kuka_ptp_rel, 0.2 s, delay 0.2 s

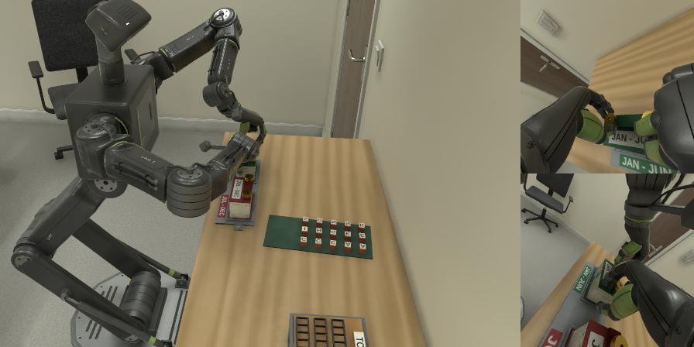R joints 94 40 -101 116 110 -30 -26, 372 24 76, 0 29 -96, 2 96 29, 34, tips 15 22 125, 24 71 125, 6 72 125, -10 41 65, -21 39 60. L joints 121 29 -118 133 69 -89 131, 400 136 90, 6 4 -100, -87 -48 -7, 16, tips 18 -32 124, 24 -63 125, 6 -62 124, -9 -40 63, -21 -39 57. Torso joints 358. Base. Camera 469 -1238 880, -2 84 -55, 100 5 3

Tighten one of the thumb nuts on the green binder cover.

R: GRIP(32.5)
L: PTP_REL {A1 1.41, A2 9.29, A3 -3.10, A4 -0.80, A5 -0.68, A6 16.79, A7 -24.97}
L: GRIP(1.1)
L: SET_thumb({thumb_x -0.5, thumb_y -0.2, thumb_z 0.5})
L: SET_middle({middle_x 0.2, middle_y -0.3, middle_z 1.4})
L: SET_ring({ring_x -0.9, ring_y 0.1, ring_z -2.3})
L: SET_little({little_x -0.5, little_y 0.3, little_z -1.5})
